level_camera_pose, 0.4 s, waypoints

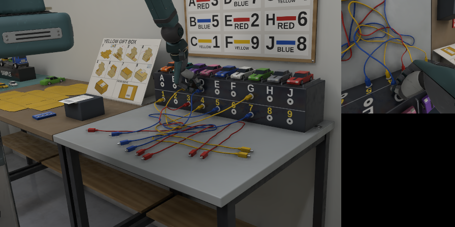R 83 305 1340, 76 64 10, -62 68 39, 0, tips 19 39 123, 17 59 126, 6 45 63. Base. Camera 407, -2 28 96, 100 7 0
R521576585576564510438568539000t500500500i500500500m500500500 B500500500

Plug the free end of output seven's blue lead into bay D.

R521576585577563511438569539000t498528486i506464481
